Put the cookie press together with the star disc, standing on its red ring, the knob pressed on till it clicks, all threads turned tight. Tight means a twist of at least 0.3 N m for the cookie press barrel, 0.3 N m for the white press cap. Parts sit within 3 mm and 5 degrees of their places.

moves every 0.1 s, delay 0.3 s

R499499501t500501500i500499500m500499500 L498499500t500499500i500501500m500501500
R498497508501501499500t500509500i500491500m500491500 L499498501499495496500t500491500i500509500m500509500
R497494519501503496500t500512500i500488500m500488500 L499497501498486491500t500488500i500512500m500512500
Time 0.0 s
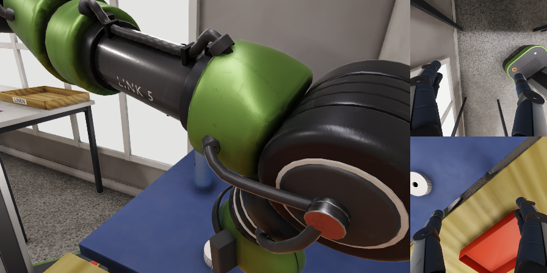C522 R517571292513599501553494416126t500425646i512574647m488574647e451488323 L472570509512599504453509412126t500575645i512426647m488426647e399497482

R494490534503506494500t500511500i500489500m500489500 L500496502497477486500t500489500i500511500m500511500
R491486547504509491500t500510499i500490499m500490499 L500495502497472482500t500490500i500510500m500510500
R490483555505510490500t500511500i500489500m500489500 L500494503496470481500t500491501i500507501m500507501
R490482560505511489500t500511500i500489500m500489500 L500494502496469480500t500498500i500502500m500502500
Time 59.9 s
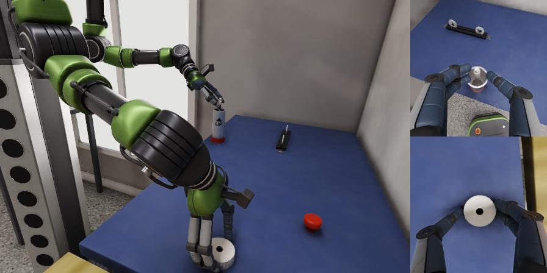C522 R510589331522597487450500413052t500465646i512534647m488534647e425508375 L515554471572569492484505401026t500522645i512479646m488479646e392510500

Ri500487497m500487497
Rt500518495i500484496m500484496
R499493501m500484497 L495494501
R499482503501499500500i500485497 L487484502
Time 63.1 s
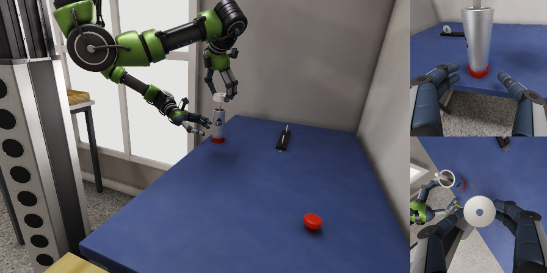C522 R515541449518597517569500428049t500468645i512533647m488534647e439505400 L503582475591534477472510404068t500543646i512458646m488458646e388509498

R500502535500490499500
R499500519
hold
R499498500501500500500
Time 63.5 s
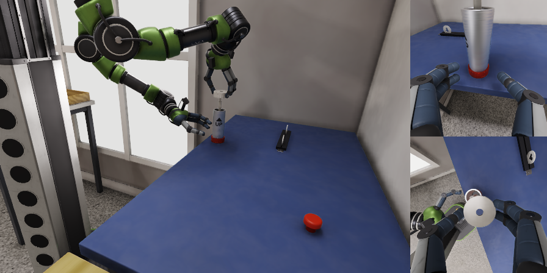C522 R516542469514597521582500442049t500468645i512533647m488534647e447500409 L503582475591534477472510404068t500543646i512458646m488458646e387509498

Rt500517496
hold
R499500499 L501500499
R499502499499500499500 L509505497
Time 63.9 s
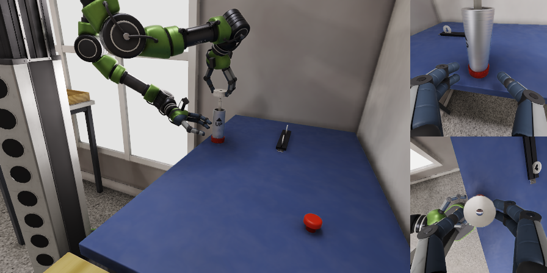C522 R516542472514597521583500445049t500468645i512533647m488534647e447499410 L503582475591534477472510404068t500543646i512458646m488458646e387509498

R498504498499500498500 L518510494
R498509498 L527514492
R499512498 L530515492
R499515499 L525512493
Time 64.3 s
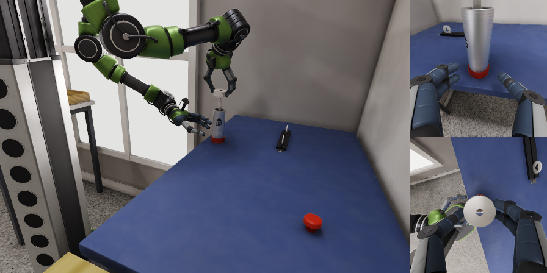C522 R516542472515597521583499445049t500468645i512533647m488534647e447499410 L504583475591534477472510404068t500543646i512458646m488458646e391510498

R499515499 L517509495
R498514499 L509505497
R498512499
R498513500
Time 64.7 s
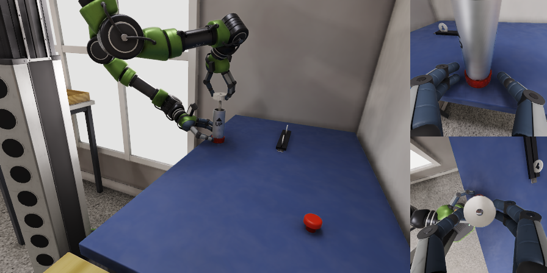C522 R516547472516597521583498445049t500468645i512533647m488534647e446500410 L513588472591534477472510404068t500543646i512458646m488458646e402511499

R499515500
R499516500
R499516499
R499514499
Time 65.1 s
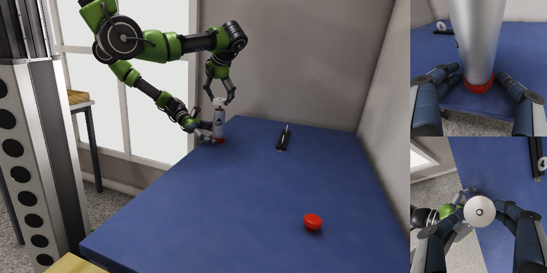C522 R516551472516597521583498445049t500468645i512533647m488534647e446500410 L515589472591534477472510404068t500543646i512458646m488458646e404511499

R499512499 Lt500496500i500504500m500504500
Lt500488500i500512500m500512500
R499503500 Lt500488500i500512500
Lt500488500i500512500m500512500
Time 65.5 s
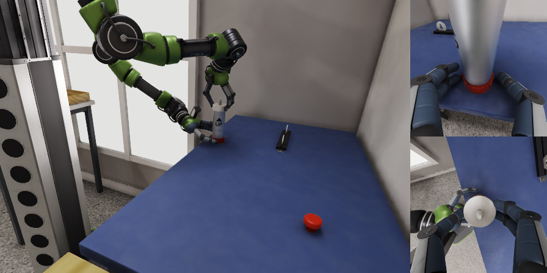C522 R516557472516597521583498445049t500468645i512533647m488534647e446500410 L515589472591534477472510404068t500543646i512458646m488458646e404511499

Lt500497499i500502500m500502500
Lt500491498i500505499m500508499
Lt500484495i500510497m500513497
Li500511497
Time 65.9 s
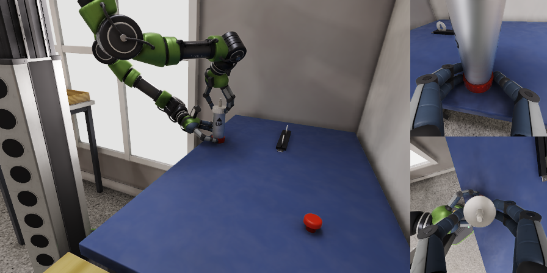C522 R516558472516596521583498445049t500468645i512533647m488534646e446500410 L515589472591534477472510404049t500533646i512468647m488466647e404511499

R498501499500502500500 Lt500482495i500514497m500516497
R498501500500511500500 L499499500500498499500
R498501500500523500500 L499499499500495499500
R498501501500537500500i500484496 L499499499500492500500
R498501501500546500500 L499499498500490500500
R498501501500552500500 L499499498500489500500
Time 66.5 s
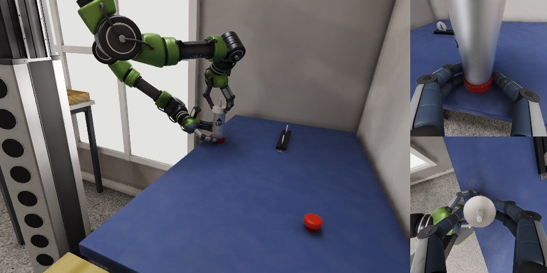C522 R516558472518597519577498436049t500468645i512533647m488534646e444501409 L515589472592534479474510404048t500532645i512468646m488466647e404511499

R498501501500554500500 L499499498500489500500
R499501502500555500500 L499499499500488500500
R499501502501555500500 L499499499500488500500
R500501502501555499500 L500498499500488499500
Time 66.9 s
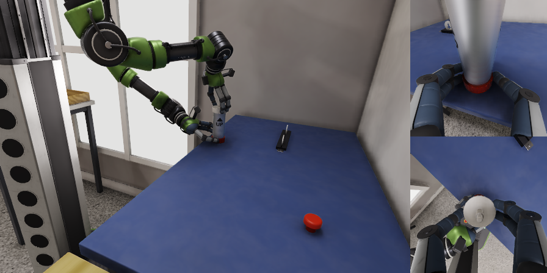C522 R516558472525597506532497405049t500467645i512533646m488533647e435505406 L515589471593534490486510402048t500532645i512468646m488466647e401511500

R500501502501554499500 L500499498500489499500
R500501501501549499500 L499499498500490500500
R500501501501541499500 L499499499500492500500
R500501501500527499500 L499499499500495500500
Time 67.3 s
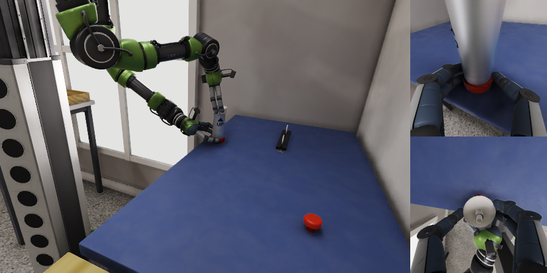C522 R517558472523597490470497405048t500467645i512533646m488533647e430506408 L515589471594534503499510400048t500532645i512468646m488466647e399511500

hold
hold
hold
hold
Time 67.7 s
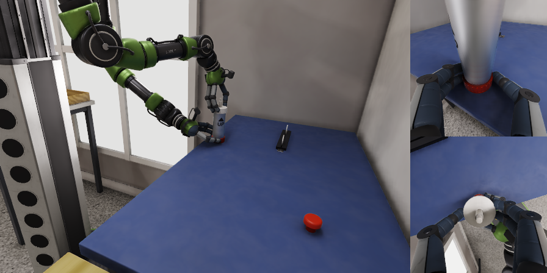C522 R517558473519597482438498422049t500467645i512533646m488533646e431505411 L515589471594534509506510401048t500532645i512468647m488466647e399511501

hold
Lm500517496
R498500499t500508499i500492499m500492499
Rt500499500i500499500m500499500
R498500499500493500500t500499500i500501500m500501500 L499499500500503500500
R498500499500480500500t500498500i500503500m500503500 L499498501500509500500
R498500498501464500500t500497500i500504500m500504500 L499498502500516499500
R498499497501450500500t500492500i500507500m500508500 L499499502501523500500
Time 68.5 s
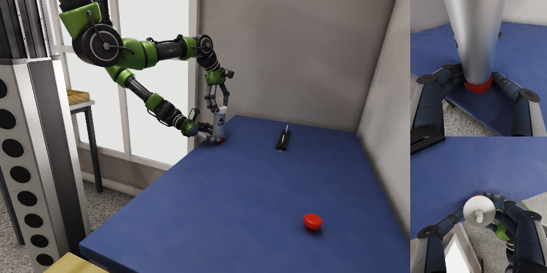C522 R517558472519597482437498422051t500466645i512534646m488534647e431505411 L515589471594534509506510401048t500532645i512468647m488466647e399511501

R498498497501441500500m500506500 L498500503501528500500
R499498498502437500500 L499500503501530501500
R499499499502435500500 L499500504500530501500
R500499499502435500500 L500500504500530501500
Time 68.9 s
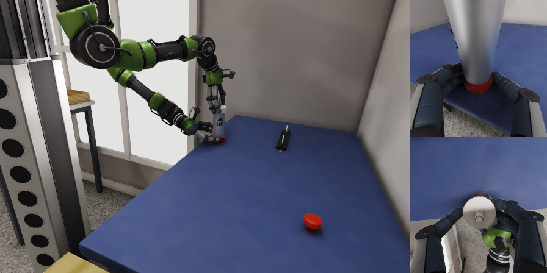C522 R516558472524597491474497403062t500460645i512539646m488540647e430506407 L515588471594533491487510401048t500532645i512468646m488466647e401511500

R500498499502435500500 L500500504500530500500
R500498499502435501500 L500499504500530500500
R500498499501439501500t500503500i500498500m500498500 L500499503500528500500
R500498499501446501500t500506500i500495500m500495500 L501499502500525500500
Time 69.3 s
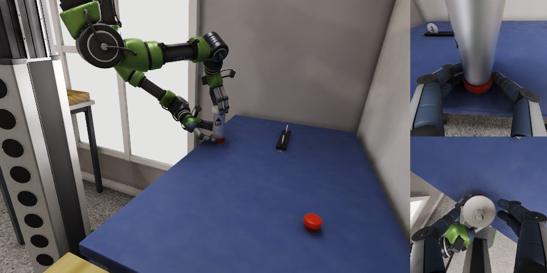C522 R516559472523597510547498412067t500457645i512542646m488542647e438504407 L515589472585534459454510412048t500532645i512468646m488466647e414510501

R499499499500458501500t500507500i500493500m500493500 L501499501500519500500
R499499498500473501500t500501500i500499500m500499500
R498500498t500507499i500495499m500495499
R498500498500495500500t500503500i500497500m500497500 Lt500484497
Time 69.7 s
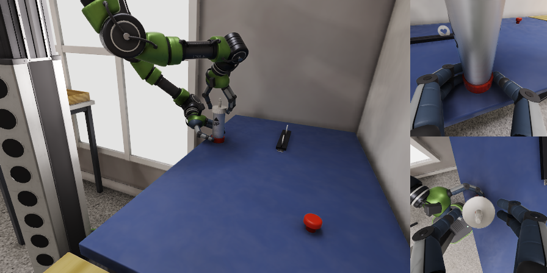C522 R516558472510596524592500462061t500461645i512539646m488539647e451497412 L515589473568534435429510430048t500532645i512468646m488467647e432506507

R498500499500506500500t500505500i500495500m500495500 L498499498501497500500
R499500500500520500500t500499501i500496501m500495501 L498499498501491500500
R499501501500537500500i500500501m500501500 L498499497500483500500
R498501501500551500500t500507499i500496499m500495499 L497499496500476500500
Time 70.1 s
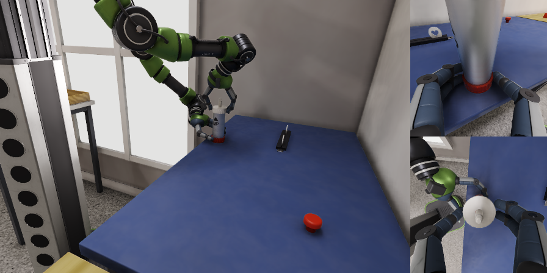C522 R516559472505597526598500478052t500465645i512535646m488535646e454495413 L515589473564534431424510435048t500532645i512468646m488467647e434506507

R497500501500560500500t500515497i500492498m500491498 L497499495500472500500
R497499501500565500500t500519495i500487497m500485497 L497499495500470499500
R498499502501566500500t500516496 L497499495500469499500
R499499502501567499500t500517496i500485497m500483497 L498499496499469499500
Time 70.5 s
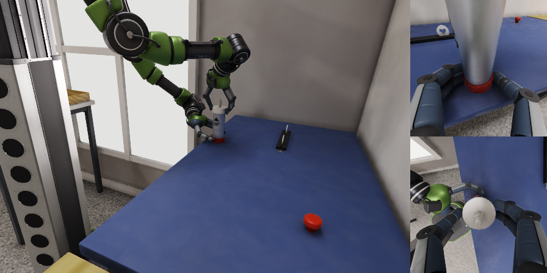C522 R517559472516597520580500439050t500466645i512533647m488535647e443501409 L515589472576535444438510422048t500532645i512468646m488467646e419510502

R500499503501566499500 L499499496499469499500
R500499503501565499500 L499499497499470499500
R500499503501561498500i500486497 L499499497500472500500
R500499503501554498500 L498499497500475500500
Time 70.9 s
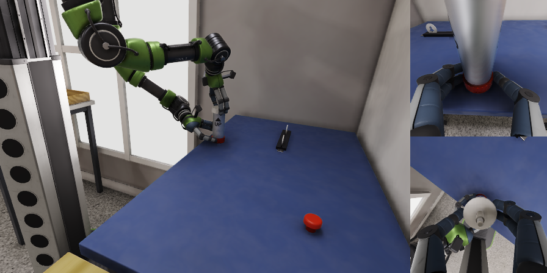C522 R516559472524597503515499401048t500468645i512532646m488534647e432506406 L515588471590534474469510406048t500532645i512469646m488467646e404511499

R501499502501542498500 L498500497500481500500
R501499501501525498500 L498500498500489500500
hold
hold
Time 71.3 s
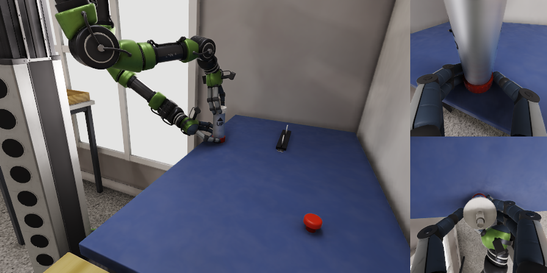C522 R517559472521597487449499414048t500468645i512532646m488534647e430506409 L516588471594534503500510400048t500532645i512469646m488467646e399511501

R499498500
R499498500500500500500
hold
hold
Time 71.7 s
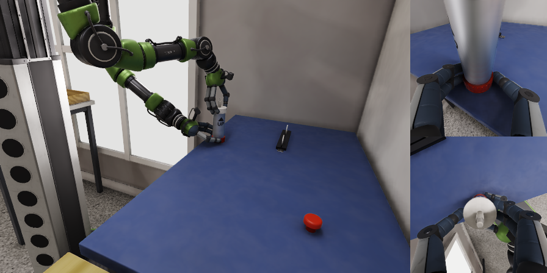C522 R517559472520597484437500423048t500468645i512532646m488534647e430506410 L515588471594534509506509401048t500532645i512468647m488467646e399511501

Rt500513497i500489498m500487497
R499497500t500505499i500496499m500495499
Rt500499500i500501500m500501500
R499496500500498500500t500498500i500502500m500502500
R499497499500487500500t500497500i500503500m500503500 L499499500501506500500
R498498498500473500500t500496500i500503500m500503500 L499499501501512500500
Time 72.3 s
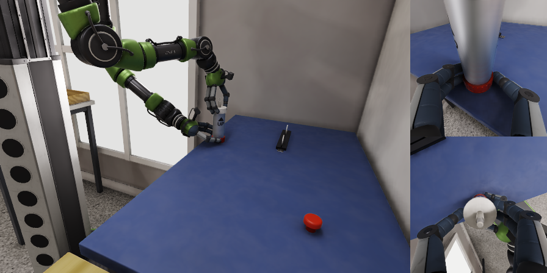C522 R517559473520597484437500423050t500467645i512533646m488535647e430506410 L515588471594534509506509401048t500532645i512468647m488467646e399511501

R497500497500457500500t500491500i500508500m500507500 L499499502501520500500
R497500497500446500500m500505500 L499499503501525500500
R498499497501439499500i500505500 L499499503500529500500
R499499498501436499500 L499500504500530501500
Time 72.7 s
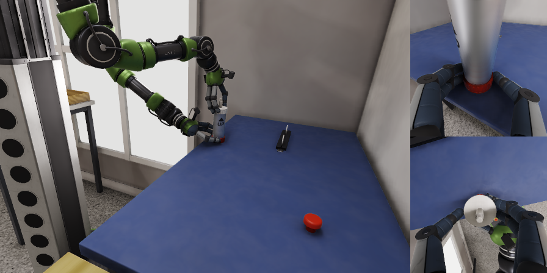C522 R517559472523597489458499409059t500462645i512538647m488539647e430506408 L515588471594533499495510401048t500533645i512469646m488467646e400511500

R499499499502436500500 L500500504500530501500
R499498499501436500500 L500500504501530501500
R500498499501436500500t500499501 L501499504501529500500
R500498498501437500500t500501501 L501499504500529500500
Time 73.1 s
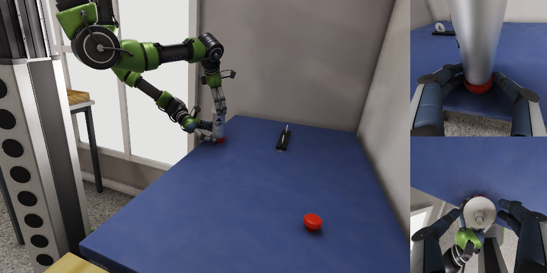C522 R516559472525597506528499404068t500457645i512543647m488542647e434505406 L515588472588534467462510408048t500533645i512469646m488467646e408511500

R500498498500443501500t500505500i500497500m500497500 L501499503500526500500
R499498498500452501500t500503500 L501499502500522500500
R499499499500467501500t500510500i500488500m500489500 L500499500500515500500
R499500499500481500500t500501500i500499500m500499500
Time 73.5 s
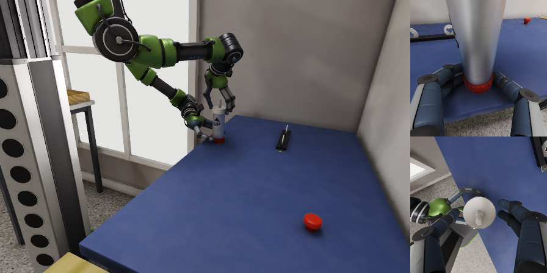C522 R516559472514596522585500447067t500458646i512542647m488542647e447500410 L515589473573534440434510425048t500533645i512469646m488467646e425508504

R498500499500491500500t500508499i500495499m500495499
R498501499500499500500t500503500i500497500m500496500 L498499499501500500500
R498500499500513500500t500505500i500495500m500495500 L498499498501494500500
R499500500500528500500t500499500i500495500m500501500 L498499497501487500500
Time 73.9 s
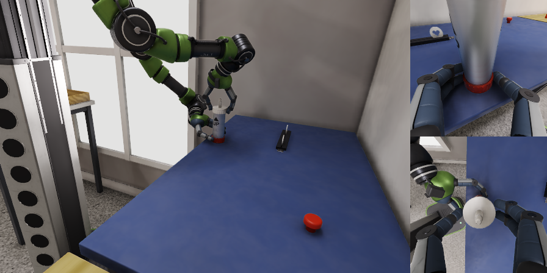C522 R516559472506596526597500475056t500464645i512537647m488537647e453495413 L515589473564534431425510435048t500533645i512469646m488467646e434506507

R498501500499544500500t500503500i500499500m500498500 L498499496500479500500
R498500501500556500500t500510498i500495499m500492499 L497499496500474499500
R497500501500562500500t500517496i500490498m500486498 L497499496500471499500
R497499501501565500500t500518495i500487497m500485497 L497499496500470499500
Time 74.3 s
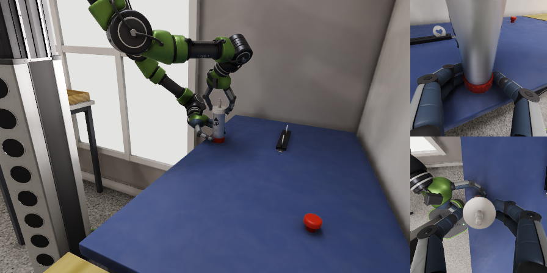C522 R517559472513597522587500451052t500465646i512533647m488536647e448499411 L515589472572535439433510427048t500533645i512469646m488467646e426508505

R498499502501565500500i500486497m500483496 L498499496500469500500
R499499502501565499500m500483497 L499499496499469500500
R500499503501565499500 L499499496499469499500
R500499503501564499500 L499499497499470499500
